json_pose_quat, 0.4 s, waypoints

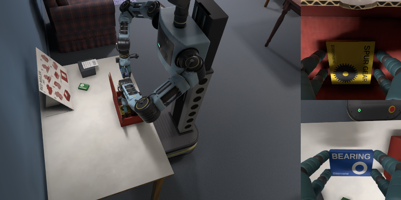R 287 -187 751, 0 0 -100, 1 100 0, 68, tips 19 -41 131, 19 43 131, -19 43 131, -19 -42 131. L 339 37 657, 0 0 -100, 1 100 0, 83, tips 18 49 131, 19 -50 131, -19 -50 131, -19 50 131. Base. Camera 539 873 1839, -24 -57 -79, -94 33 5
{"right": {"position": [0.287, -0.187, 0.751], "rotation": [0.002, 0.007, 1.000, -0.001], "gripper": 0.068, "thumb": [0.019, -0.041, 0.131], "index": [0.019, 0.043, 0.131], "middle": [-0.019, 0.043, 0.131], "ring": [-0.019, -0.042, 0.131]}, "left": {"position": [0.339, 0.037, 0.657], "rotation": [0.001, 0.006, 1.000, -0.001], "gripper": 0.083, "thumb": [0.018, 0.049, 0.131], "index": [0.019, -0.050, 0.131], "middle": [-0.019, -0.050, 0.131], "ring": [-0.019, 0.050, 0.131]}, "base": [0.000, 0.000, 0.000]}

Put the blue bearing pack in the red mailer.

{"right": {"position": [0.298, -0.142, 0.751], "gripper": 0.054, "thumb": [0.019, -0.031, 0.130], "index": [0.019, 0.027, 0.130], "middle": [-0.019, 0.025, 0.130], "ring": [-0.019, -0.027, 0.130]}, "left": {"position": [0.339, 0.038, 0.714], "gripper": 0.070, "thumb": [0.018, 0.039, 0.131], "index": [0.019, -0.041, 0.131], "middle": [-0.019, -0.041, 0.131], "ring": [-0.019, 0.042, 0.131]}}
